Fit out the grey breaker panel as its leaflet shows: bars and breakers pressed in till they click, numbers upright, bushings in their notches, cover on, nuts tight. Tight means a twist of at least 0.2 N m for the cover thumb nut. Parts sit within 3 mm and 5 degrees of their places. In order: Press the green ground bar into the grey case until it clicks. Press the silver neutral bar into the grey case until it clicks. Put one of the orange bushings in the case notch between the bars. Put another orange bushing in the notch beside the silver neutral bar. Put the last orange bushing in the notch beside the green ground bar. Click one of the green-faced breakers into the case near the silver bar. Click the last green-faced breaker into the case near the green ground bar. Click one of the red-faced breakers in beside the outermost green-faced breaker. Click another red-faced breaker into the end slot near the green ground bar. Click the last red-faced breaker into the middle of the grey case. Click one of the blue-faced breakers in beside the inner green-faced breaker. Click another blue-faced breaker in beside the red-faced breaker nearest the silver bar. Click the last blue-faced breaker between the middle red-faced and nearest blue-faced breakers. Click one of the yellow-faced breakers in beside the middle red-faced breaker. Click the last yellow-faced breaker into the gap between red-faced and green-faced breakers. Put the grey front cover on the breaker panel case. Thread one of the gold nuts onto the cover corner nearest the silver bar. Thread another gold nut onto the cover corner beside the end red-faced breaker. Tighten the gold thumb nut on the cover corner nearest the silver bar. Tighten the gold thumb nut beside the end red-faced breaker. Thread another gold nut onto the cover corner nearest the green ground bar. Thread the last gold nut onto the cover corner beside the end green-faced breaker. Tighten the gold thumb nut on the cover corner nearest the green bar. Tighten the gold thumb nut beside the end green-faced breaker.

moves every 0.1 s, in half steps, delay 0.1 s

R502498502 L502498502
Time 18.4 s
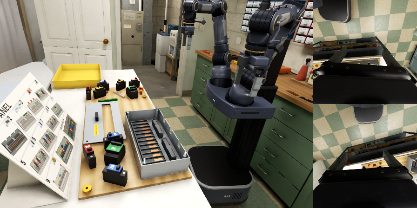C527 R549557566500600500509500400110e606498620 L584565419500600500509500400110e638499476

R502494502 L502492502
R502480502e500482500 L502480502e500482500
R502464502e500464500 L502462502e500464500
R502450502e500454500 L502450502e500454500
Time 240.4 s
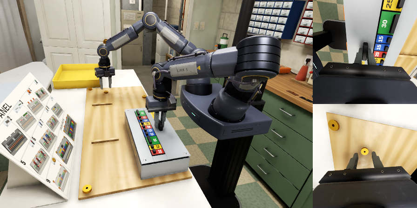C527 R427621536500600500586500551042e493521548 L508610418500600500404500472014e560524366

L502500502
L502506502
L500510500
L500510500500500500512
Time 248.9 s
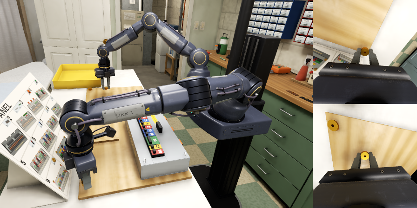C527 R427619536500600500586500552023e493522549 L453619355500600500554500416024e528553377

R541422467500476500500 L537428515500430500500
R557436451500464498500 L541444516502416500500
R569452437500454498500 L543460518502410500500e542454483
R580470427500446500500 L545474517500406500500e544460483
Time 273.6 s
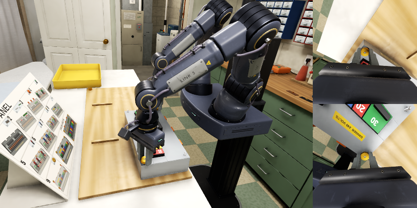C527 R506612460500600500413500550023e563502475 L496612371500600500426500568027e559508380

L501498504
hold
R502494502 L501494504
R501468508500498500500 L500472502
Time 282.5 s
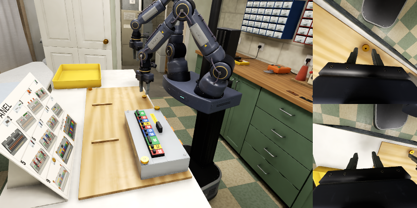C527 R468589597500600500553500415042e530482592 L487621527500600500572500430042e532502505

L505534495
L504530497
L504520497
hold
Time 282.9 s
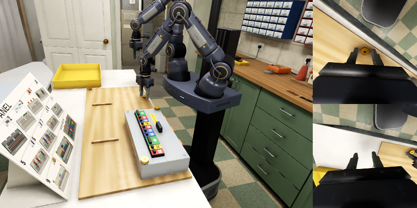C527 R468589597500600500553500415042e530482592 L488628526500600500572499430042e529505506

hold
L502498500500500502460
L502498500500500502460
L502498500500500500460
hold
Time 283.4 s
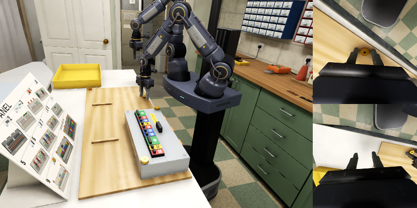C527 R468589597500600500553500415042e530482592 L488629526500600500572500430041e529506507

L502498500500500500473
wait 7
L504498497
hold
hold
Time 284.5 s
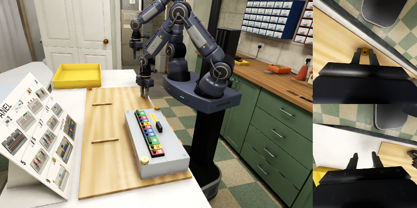C527 R468589597500600500553500415042e530482592 L488628526500600500572500430025e529506506

hold
L504466497500498500500
L505430493500496500500
L509410480500486500500
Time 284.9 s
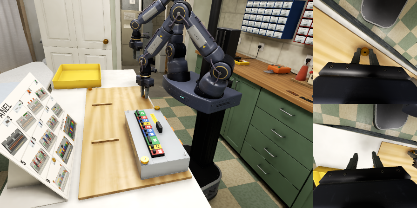C527 R468589597500600500553500415042e530482592 L488626525500600500572500430025e530504506

L514410461500474500500
L523420438502458500500
L528436419500444500500
L533456400500430500500
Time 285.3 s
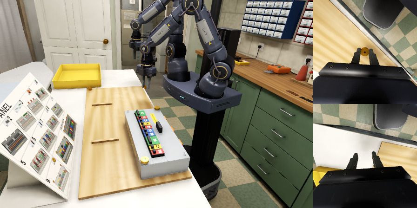C527 R468589597500600500553500415042e530482592 L490608518500600500583500445025e543494499

L536476391500424498500
L539490385500420498500
L540496380500418500500
L542498376498416500500
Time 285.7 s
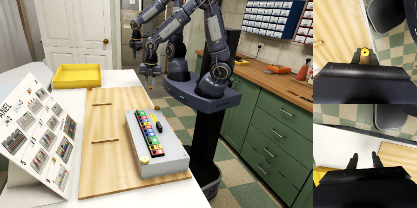C527 R468589597500600500553500415042e529482592 L496602498500600501599500488025e553488491

L540498378498416500500
L538496381500418500500
L538496381500418500500
L540498378500416498500
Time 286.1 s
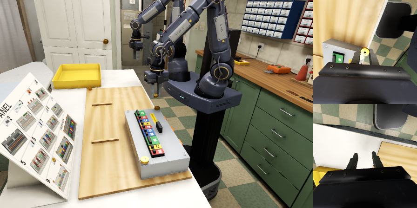C527 R468589597500600500553500415042e529482592 L504601470500600501584500554025e557487485

L540498378498416498500
L540498378498416500500
L540498380498416500500
L540498382500420500500
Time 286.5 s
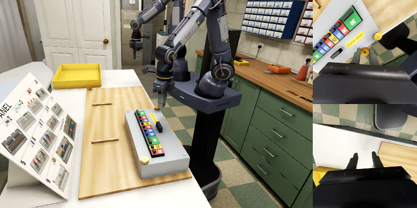C527 R468589597500600500553500415042e529482592 L512601443500600501536499593025e556488478

L538498381500420500500
L538498381498418500500
L540498380498416498500
L539498383500418500500
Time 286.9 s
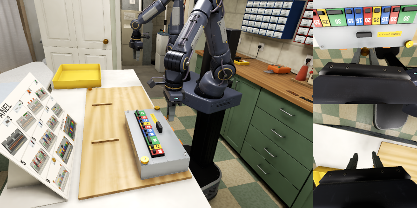C527 R468589597500600500553500415042e530482592 L519601418500600501476499597025e550493470

L539500383500418500500
L537506387498422500500
L534512396498428500500
L526522421498446500500
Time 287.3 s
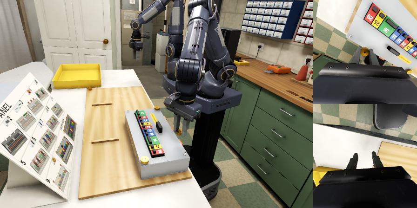C527 R468589597500600500553500415042e530482592 L527602393500600501426500567025e542503458

L517530451500466500500
L509524478500482500500
L503512495
L500504502498500500500
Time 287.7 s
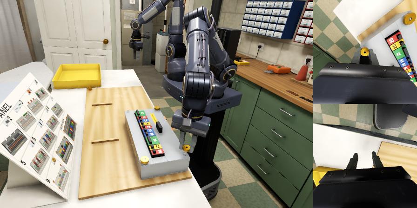C527 R468589597500600501553500415042e530482592 L530607381500600501409500542025e539512449

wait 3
L502498502
hold
hold
L503498504
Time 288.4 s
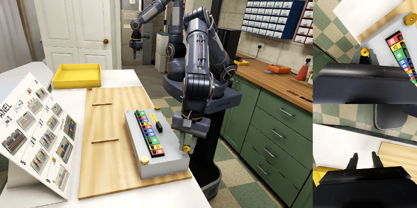C527 R468589597500600501553500415042e530482592 L530608381500600500409500542025e539512449

hold
hold
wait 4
L498502502
L496506503
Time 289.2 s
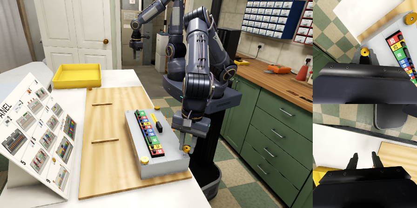C527 R468589597500600501553500415042e530482592 L530608381500600500409500542025e539512449

L498512502
L500514502
hold
hold
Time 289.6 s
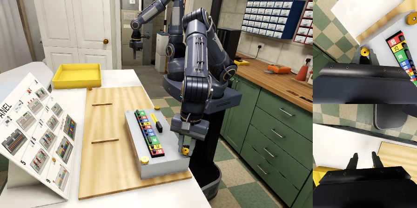C527 R468589597500600501553500415042e530482592 L530611381500600500409500542025e538513449

hold
hold
Re496498484
Re493498471
Re493498465
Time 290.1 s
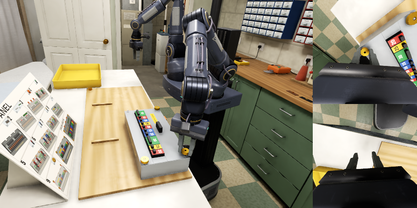C527 R468589597500600501553500415042e529482591 L530610381500600500409500542025e538513449

Re493498465
Re490498461
Re490500459
Re489502455
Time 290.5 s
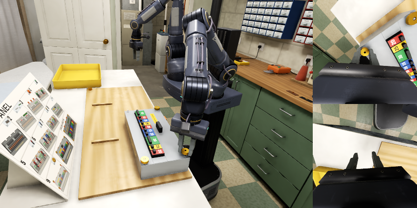C527 R468589597500600501553500415042e528481583 L530610381500600500409500542025e538513449

R498500498e486502460
R477504481500494500500e474502488
R452508465500490500500e459504510
R434512452498486500500e444510503
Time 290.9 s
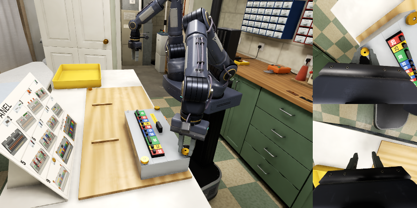C527 R465590594501600501555500417042e524482576 L530610381500600500409500542025e538513449

R425514445500484500500e434516478
R422514439500484502500e430522456
R417516432498482502500e429530444
R412518431498480500500e426538441
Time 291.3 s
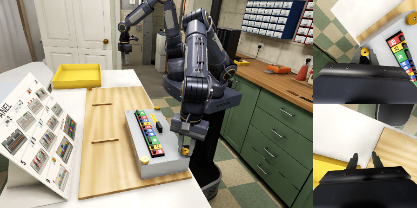C527 R448593582500600501564500423042e511485572 L530610381500600500409500542025e538513449

R408518429498480500500e426544443
R408518429498480502500e431548446
R410518429498480502500
R410518427500480502500
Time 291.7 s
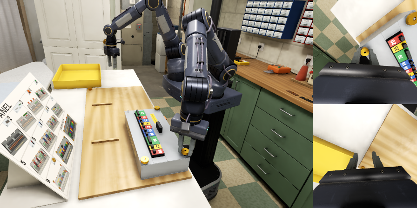C527 R429597568501600500574500433042e495494561 L530611381500600500409500542025e538513449

R410520429500480502500
R415528432498482502500
R419538438498484500500
R429552446498484500500e438582467
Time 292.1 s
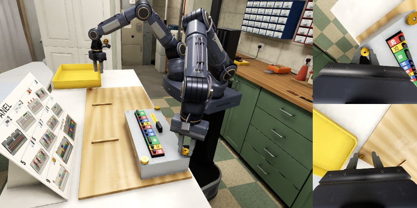C527 R410603553500600500583500444042e482506553 L530610381500600500409500542025e538513449

R445564458500488502500
R465568473500492502500
R481566485
R493544497 L502498502
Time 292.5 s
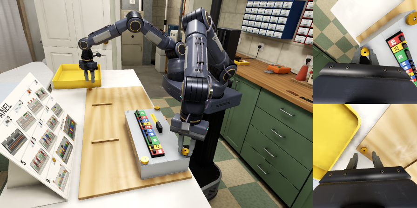C527 R400614545501600500587499450042e470522548 L530611381500600500409500542025e538513449

R500518500
R502504502
hold
hold
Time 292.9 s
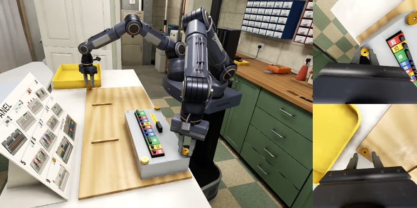C527 R399621545501600500587500450042e468526547 L530611381500600500409500542025e538513449

R500498502
hold
R502512502500498502500
R504526501
R504534501
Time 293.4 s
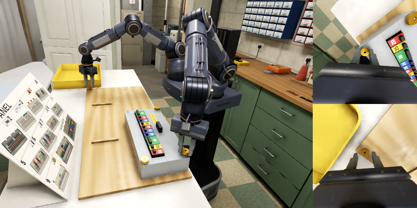C527 R399623545500600500587500451042e468526547 L530611381500600500409500542025e538513449

R500532502
R500522502
hold
hold
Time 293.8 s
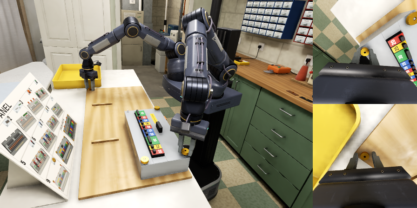C527 R399629545500600500587500451042e467529547 L530611381500600500409500542025e538513449

R502498502498500500460
R502498500498500500460
R502498502500500500460
hold
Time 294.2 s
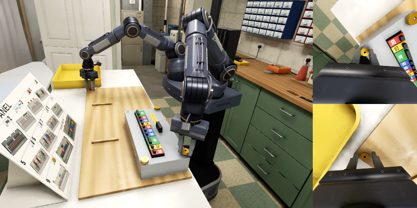C527 R399628545500600500587500451037e467529547 L530611381500600500409500542025e538513449

R502498502500500500470
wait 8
R500496502
R500492502
R500488502
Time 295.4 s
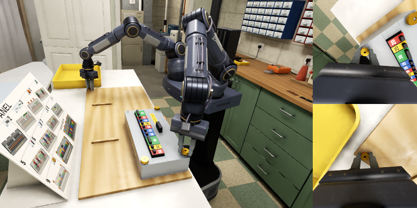C527 R399628545500600500587500451024e467529547 L530611381500600500409500542025e538513449

R502484500
R502484500
R502484502
R502484502
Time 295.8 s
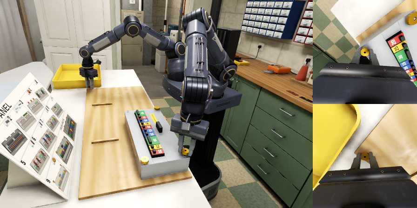C527 R399626545500600500587500451024e467528547 L530611381500600500409500542025e538513449

R502486502
hold
hold
hold
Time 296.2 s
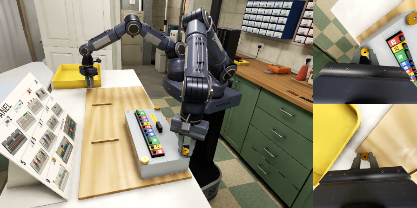C527 R399623545500600500587500451024e468526548 L530611381500600500409500542025e538513449

R504466497500498500500
R509432493500492500500e520470497
R521416477500476500500
R536422460500460500500
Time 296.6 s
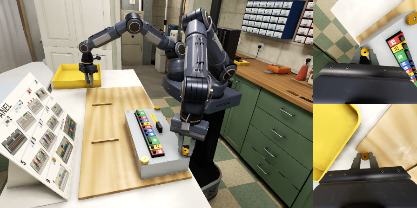C527 R399616544500600500589500454024e470523548 L530611381500600500409500542025e538513449

R551438439500442500500
R563454425500426500500
R570474416502416500500
R571484412500412500500e539476480
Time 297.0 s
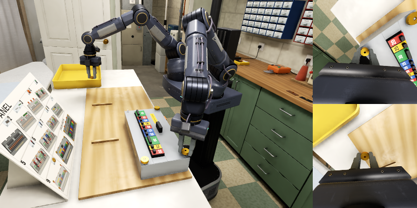C527 R409604532499600500600501492024e480512546 L530611381500600500409500542025e538513449

R573494410500412498500
R572496414500416498500
R572496414500414500500
R573496412498412500500
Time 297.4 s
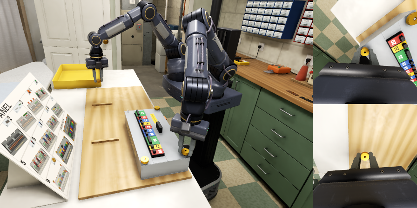C527 R424602512500600500584500554024e487507542 L530611381500600500409500542025e538513449

R575498411500412500500e523498476
R572498414500416500500e522504470
R573496412500414500500e518508471
R574496414500412498500e514512472
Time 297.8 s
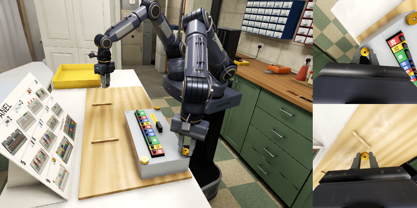C527 R439601493500600500535500594024e492506538 L530611381500600500409500542025e538513449

R573496412498412498500e513516468
R573498412498412500500 L500498502
R573498412498412500500
R572500414500414500500
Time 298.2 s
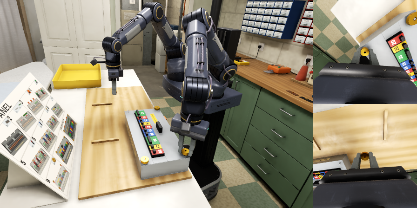C527 R454601474500600500472500596024e496509532 L530611381500600500409500542025e538513449

R570504416500416500500
R565512423500422500500
R548522444498442500500
R531530465498462498500
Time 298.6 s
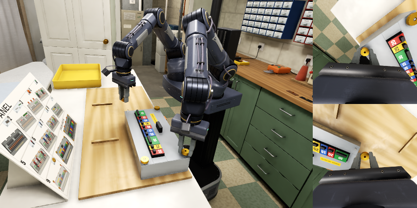C527 R468602455500600501422499563024e498516523 L530611381500600500409500542025e538513449

R514522486498482498500
R506512497
R500504502e492508499
Re488510500
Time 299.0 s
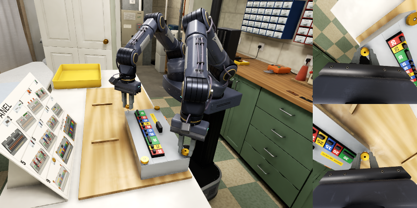C527 R472607450500600500412500547024e498520519 L530611381500600500409500542025e538513449

hold
hold
hold
hold
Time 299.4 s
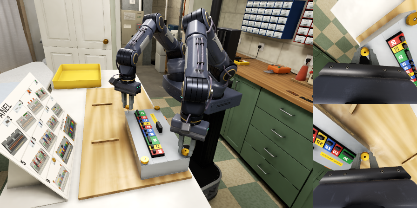C527 R472607450500600500412500548024e497521520 L530611381500600500409500542025e538513449

hold
R501498504
hold
R501498504
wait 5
R500502502500500502500
R498506502
R498512502
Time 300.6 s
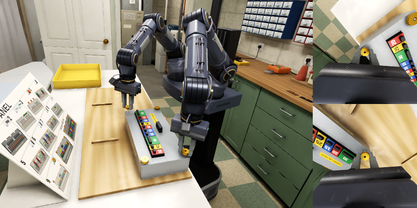C527 R472608450500600500412500548024e497521520 L530611381500600500409500542025e538513449

R501514504
hold
R501502504
hold
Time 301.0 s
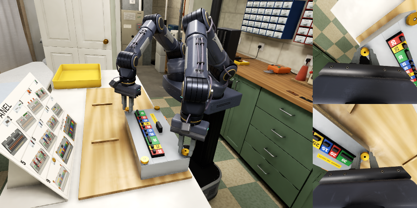C527 R472610450499600500412500548024e497522519 L530611381500600500409500542025e538513449

hold
R500504502 L500502502
R500510502500508498500 L500506502500508500500
R501508504500548498500 L501506504498548500500
R501502504500590500500 L500500502498594500500
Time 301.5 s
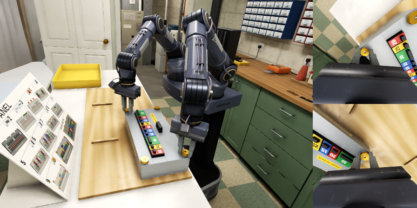C527 R472612450500600500415500553024e496523519 L530612381500600500412500547025e538514449

R501500504500614502500 L500500502500618500500
R501500504502618502500 L500500502500620500500
R501500504502620500500 L500500502500622500500
R501500504500616500500 L501500504500620500500
